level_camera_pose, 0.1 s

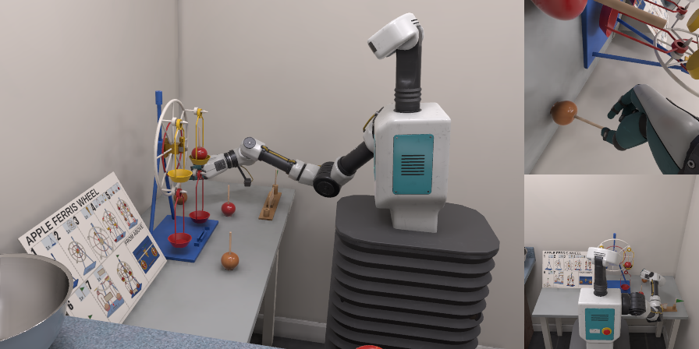R -230 621 1696, -88 34 33, -35 0 -94, 8, tips 15 30 124, 15 63 125, 6 44 74, -10 40 66, -21 39 59. Base. Camera 738, 1 34 94, 100 -4 0
R442655674412534533465500406008t500500500i500500500m500500500r500500500l500500500 B500500500

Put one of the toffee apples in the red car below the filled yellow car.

R438660675412534533465500406008l501500500
